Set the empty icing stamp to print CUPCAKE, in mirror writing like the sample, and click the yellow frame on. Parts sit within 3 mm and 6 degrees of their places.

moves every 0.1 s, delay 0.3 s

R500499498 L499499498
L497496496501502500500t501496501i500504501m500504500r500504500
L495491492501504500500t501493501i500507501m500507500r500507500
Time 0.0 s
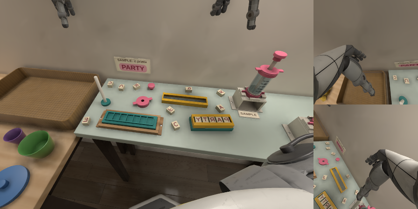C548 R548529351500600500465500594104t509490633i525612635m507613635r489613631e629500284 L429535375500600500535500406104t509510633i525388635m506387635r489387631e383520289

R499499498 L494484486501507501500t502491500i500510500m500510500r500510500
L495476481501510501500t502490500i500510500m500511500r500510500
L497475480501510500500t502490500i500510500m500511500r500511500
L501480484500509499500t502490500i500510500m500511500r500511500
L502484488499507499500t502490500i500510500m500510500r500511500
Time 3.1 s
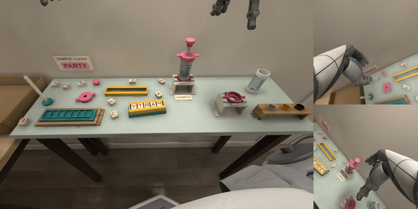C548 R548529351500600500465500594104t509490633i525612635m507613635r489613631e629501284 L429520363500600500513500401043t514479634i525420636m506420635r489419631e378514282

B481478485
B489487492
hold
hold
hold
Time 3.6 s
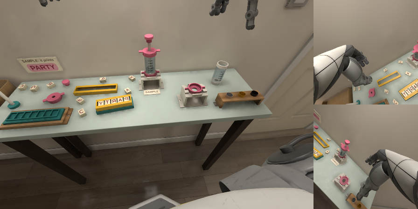C548 R547529352500600500465500594104t509490633i525612635m507613635r489613631e626500285 L428520364499600500513500401043t514479634i525420636m506420635r489419631e375514282

hold
hold
hold
hold
hold
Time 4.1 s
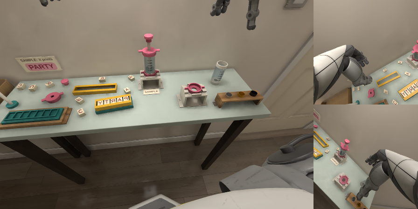C548 R548529351500600500465500594104t509490633i525612635m507613635r489613631e630500284 L428520363500600500513500401043t514479634i525420636m506420635r489419631e378514282

hold
hold
Li500499500
Lt499505501i499493501m500507497r500504499
Lt497516502i496481502m499523481r499522489
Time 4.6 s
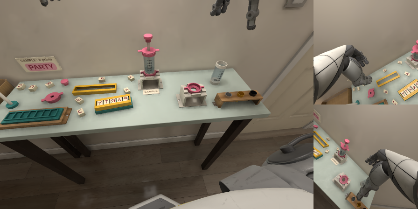C548 R548529351500600500465500594104t509490633i525612635m507613635r489613631e629500284 L428520363500600500513500401043t514479634i525420636m506420635r489419631e378514282

Lt496525500i495475500m500532459r500537466
Lt496524498i493477497m500522458r500530452
Lm501508468r501514459
Lt499507498m501502487r501502478
Lm501501493r501501492
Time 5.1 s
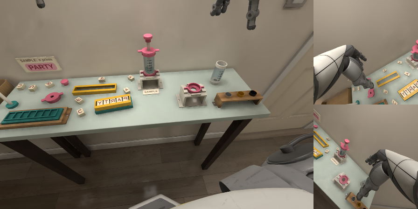C548 R548529351500600500465500594104t509490633i525612635m507613635r489613631e629500284 L428520363500600500513500401060t510499635i520396637m506450604r488451607e378514282

Lr500500494
L500503498501501500500t501495501i500503501r500499496
L503513497501504501500t501492501i500506501r500499497
L508526496503507501500t502489501i500509501
L517538495506508502500t502490500i500510500
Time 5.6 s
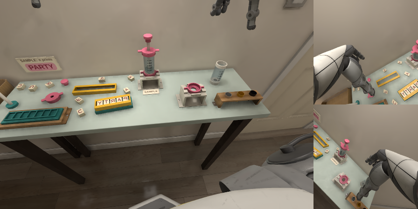C548 R548529351500600500465500594104t509490633i525612635m507613635r489613631e629501284 L429520363500600500513500401072t509510633i516389635m507453581r489457573e378514282

L524544494509508502500t502490500i500509499
L528546494510508502500t502490500i500509499
L529546493511508502500t502490500i500509500
L528547493511509502500t502490500i500510500
L525547492510510502500t502490500i500511500
